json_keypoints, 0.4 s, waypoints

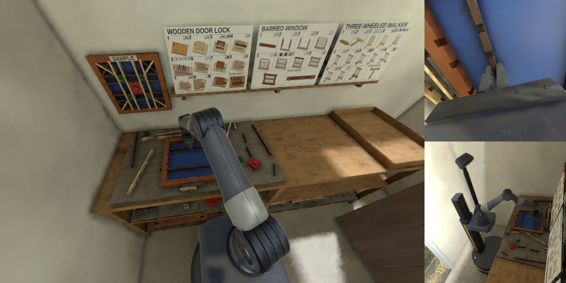R 634 192 46, 0 -2 -100, -100 1 0, 9. Base. Head -8 48. Camera 20 142 769, 66 -10 -74, -15 -99 0
{"arm": {"points": [634.2, 194.5, 165.5, 648.3, 192.0, 45.5, 619.2, 192.4, 45.6]}, "base": [0.0, 0.0, 0.000], "head": [-0.148, 0.836]}

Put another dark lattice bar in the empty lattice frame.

{"arm": {"points": [633.4, 195.8, 164.3, 653.9, 193.2, 44.2, 611.7, 193.7, 44.4]}, "base": [0.0, 0.1, 0.000]}
